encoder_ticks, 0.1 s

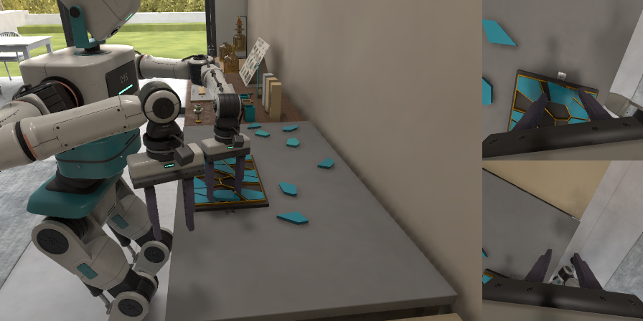R joints 111 80 -100 108 -83 100 -92, 390 -420 141, 0 0 -100, -86 -50 0, 55. L joints 92 -12 -98 59 99 -85 16, 449 -123 42, -6 -1 -100, -81 -58 5, 79. Torso joints 297. Base. Camera 573 -956 568, -8 89 -45, 100 9 0
3316,2956,915,3275,1105,3184,1002,55,3095,1908,937,2722,3177,1086,2232,79,297,0,0,2048

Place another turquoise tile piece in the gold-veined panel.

3316,2956,916,3275,1106,3184,1002,55,3095,1909,937,2722,3177,1086,2232,39,297,0,0,2048
